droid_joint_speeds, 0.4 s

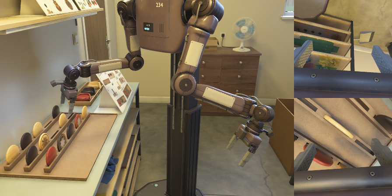R joints -17 8 26 103 -17 -77 4, 371 -450 139, 15 -25 -96, -16 -96 23, 102. L joints 25 -7 137 94 -50 -103 -123, 86 412 70, 35 -29 -89, 64 77 0, 110. Torso joints 944. Base. Camera 992 775 696, -67 -65 -37, -69 72 -2

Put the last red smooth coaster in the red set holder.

[0.07, 0.53, -1.21, 0.01, 1.00, 0.08, 0.83, 0.07, 0.00, 0.00, 0.00, 0.00, 0.00, 0.00, 0.00, 0.00, 0.000, 0.000, 0.000, 0.000]
